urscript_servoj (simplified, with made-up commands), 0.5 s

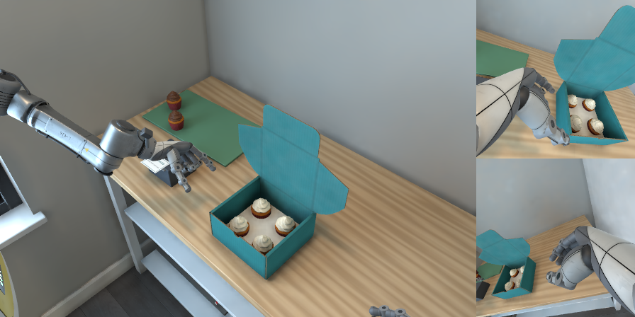R joints 7 45 15 111 83 -71 45, 582 -379 308, 4 85 -52, 98 -13 -14, 22, tips 15 32 134, 25 69 135, 6 70 135, -11 70 131. L joints 29 65 -68 114 -5 -31 148, 592 196 173, 23 -76 -61, -90 -40 17, 63, tips 10 4 134, 16 -104 135, 7 -47 80, -11 -43 71. Torso joints 900. Base. Camera 244 -537 966, 40 62 -67, 82 -57 -3
right: servoj([0.1250, 0.7884, 0.2541, 1.9440, 1.4425, -1.2312, 0.7784])
right: rq_move(201)
right: set_thumb([0.015, 0.032, 0.134])
right: set_index([0.025, 0.069, 0.135])
right: set_middle([0.006, 0.070, 0.135])
right: set_ring([-0.011, 0.070, 0.131])
left: servoj([0.5025, 1.1284, -1.1844, 1.9891, -0.0867, -0.5383, 2.5835])
left: rq_move(100)
left: set_thumb([0.010, 0.004, 0.134])
left: set_index([0.016, -0.104, 0.135])
left: set_middle([0.007, -0.047, 0.080])
left: set_ring([-0.011, -0.043, 0.071])
set_torso([0.900])
set_base([0.000, 0.000, 0.0000])

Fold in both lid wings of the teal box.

right: servoj([0.3224, 0.7010, 0.0309, 1.8241, 1.2660, -1.1814, 0.8219])
right: set_thumb([0.016, 0.032, 0.134])
right: set_middle([0.006, 0.069, 0.135])
left: servoj([0.6999, 1.1977, -1.2602, 1.8109, 0.1324, -0.3403, 2.5187])
left: rq_move(171)
left: set_thumb([0.013, -0.017, 0.134])
left: set_index([0.016, -0.084, 0.136])
set_base([0.000, 0.000, -0.0002])
